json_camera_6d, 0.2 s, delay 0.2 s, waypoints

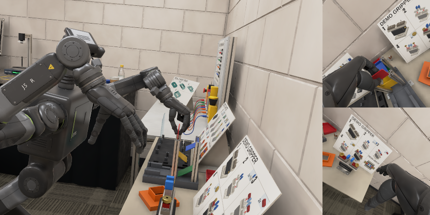R -105 82 683, -10 97 20, 99 12 -8, 96, tips 15 -12 123, 21 106 124, 4 106 125, -13 107 122, -28 104 102. L 72 95 1156, -1 98 19, -99 -4 16, 0, tips 15 -36 124, 23 -51 125, 6 -50 125, -10 -43 56, -22 -42 51. Base. Camera 524, 10 -97 -20
{"right": {"position": [-0.105, 0.082, 0.683], "rotation": [0.102, -0.193, 0.976, 0.990, 0.117, -0.081], "gripper": 0.096, "thumb": [0.015, -0.012, 0.123], "index": [0.021, 0.106, 0.124], "middle": [0.004, 0.106, 0.125], "ring": [-0.013, 0.107, 0.122], "little": [-0.028, 0.104, 0.102]}, "left": {"position": [0.072, 0.095, 1.156], "rotation": [-0.163, 0.184, -0.969, -0.987, -0.044, 0.158], "gripper": 0.000, "thumb": [0.015, -0.036, 0.124], "index": [0.023, -0.051, 0.125], "middle": [0.006, -0.050, 0.125], "ring": [-0.010, -0.043, 0.056], "little": [-0.022, -0.042, 0.051]}, "base": [0.000, 0.000, 0.000]}

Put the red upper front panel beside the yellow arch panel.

{"right": {"position": [-0.105, 0.082, 0.684], "rotation": [0.102, -0.193, 0.976, 0.990, 0.116, -0.081], "gripper": 0.096, "thumb": [0.015, -0.012, 0.123], "index": [0.021, 0.106, 0.124], "middle": [0.004, 0.106, 0.125], "ring": [-0.013, 0.107, 0.122], "little": [-0.028, 0.104, 0.102]}, "left": {"position": [0.072, 0.099, 1.157], "rotation": [-0.163, 0.183, -0.970, -0.987, -0.044, 0.157], "gripper": 0.000, "thumb": [0.016, -0.044, 0.121], "index": [0.022, -0.046, 0.123], "middle": [0.006, -0.046, 0.122], "ring": [-0.011, -0.042, 0.056], "little": [-0.022, -0.042, 0.051]}, "base": [0.000, 0.000, 0.000]}
